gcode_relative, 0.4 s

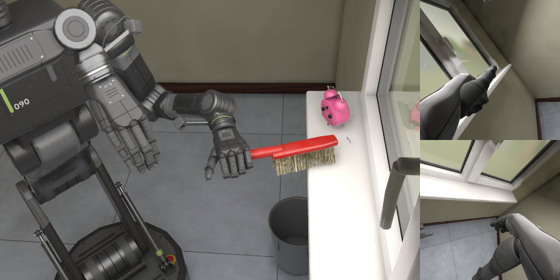R 432 73 269, 0 0 -100, 100 0 0, 96, tips 15 -12 123, 21 106 124, 4 106 125, -13 107 122, -28 104 102. L 462 251 21, 61 -32 -73, -66 31 -69, 0, tips 65 -95 80, 22 -43 66, 5 -39 64, -12 -39 65, -28 -42 70. Camera 1033 -141 867, -60 37 -70, 61 79 -10

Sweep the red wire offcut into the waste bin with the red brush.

T1 G91 G1 X-0.6 Y0.5 Z0.2
T2 G91 G1 X-130.7 Y66.5 Z0.6 A-0.1 B0.0 C4.3 S0.0
